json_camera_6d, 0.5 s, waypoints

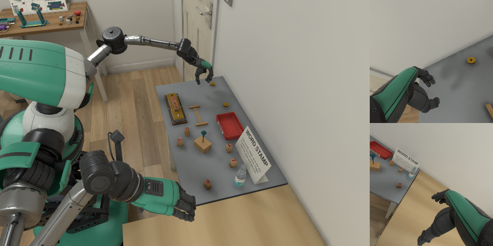R -47 200 556, 1 69 72, 99 -8 6, 96, tips 15 -12 123, 21 106 124, 4 106 125, -13 107 122, -28 104 102. L 93 -213 1170, -1 71 70, -88 33 -34, 36, tips 15 -21 124, 24 -72 125, 6 -73 125, -10 -40 66, -21 -39 60. Camera 765, -1 -69 -72
{"right": {"position": [-0.047, 0.200, 0.556], "rotation": [-0.099, -0.715, 0.692, 0.995, -0.080, 0.060], "gripper": 0.096, "thumb": [0.015, -0.012, 0.123], "index": [0.021, 0.106, 0.124], "middle": [0.004, 0.106, 0.125], "ring": [-0.013, 0.107, 0.122], "little": [-0.028, 0.104, 0.102]}, "left": {"position": [0.093, -0.213, 1.170], "rotation": [0.472, 0.625, -0.622, -0.881, 0.327, -0.341], "gripper": 0.036, "thumb": [0.015, -0.021, 0.124], "index": [0.024, -0.072, 0.125], "middle": [0.006, -0.073, 0.125], "ring": [-0.010, -0.040, 0.066], "little": [-0.021, -0.039, 0.060]}}

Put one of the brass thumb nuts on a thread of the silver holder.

{"right": {"position": [-0.047, 0.200, 0.556], "rotation": [-0.099, -0.716, 0.691, 0.995, -0.080, 0.060], "gripper": 0.096, "thumb": [0.015, -0.012, 0.123], "index": [0.021, 0.106, 0.124], "middle": [0.004, 0.106, 0.125], "ring": [-0.013, 0.107, 0.122], "little": [-0.028, 0.104, 0.102]}, "left": {"position": [0.153, -0.239, 1.227], "rotation": [0.579, 0.574, -0.579, -0.815, 0.415, -0.404], "gripper": 0.037, "thumb": [0.015, -0.020, 0.124], "index": [0.024, -0.073, 0.125], "middle": [0.007, -0.072, 0.125], "ring": [-0.010, -0.041, 0.066], "little": [-0.021, -0.040, 0.060]}}
